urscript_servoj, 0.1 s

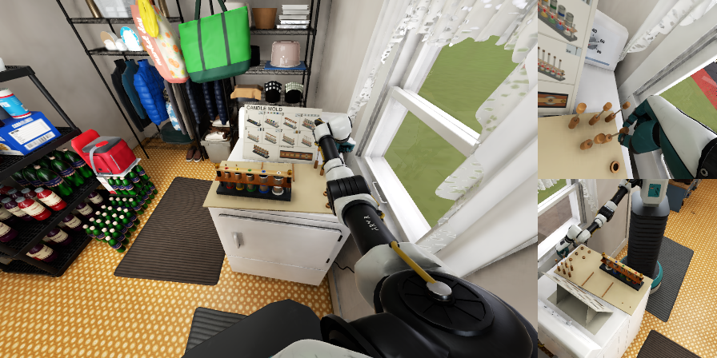R joints 55 32 40 -9 -72 48, 556 -638 1053, 1 0 -100, 34 -94 1, 2, tips 15 34 125, 15 60 126, 7 43 74, -10 40 66, -22 39 60. Torso joints 443. Base. Head -26 43. Camera 67 -42 1558, 66 -32 -69, -44 -90 0
servoj([0.9607, 0.5600, 0.6921, -0.1581, -1.2587, 0.8371])
rq_move(249)
set_thumb([0.015, 0.034, 0.125])
set_index([0.015, 0.060, 0.126])
set_middle([0.007, 0.043, 0.074])
set_ring([-0.010, 0.040, 0.066])
set_little([-0.022, 0.039, 0.060])
set_torso([0.443])
set_base([0.000, 0.000, 0.0000])
set_head([-0.4508, 0.7519])

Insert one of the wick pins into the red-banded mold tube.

servoj([0.9610, 0.5598, 0.6905, -0.1582, -1.2578, 0.8372])
rq_move(255)
set_thumb([0.016, 0.047, 0.120])
set_index([0.017, 0.047, 0.121])
set_middle([0.007, 0.043, 0.071])
set_ring([-0.010, 0.040, 0.063])
set_little([-0.021, 0.039, 0.057])
set_base([0.000, 0.000, 0.0001])
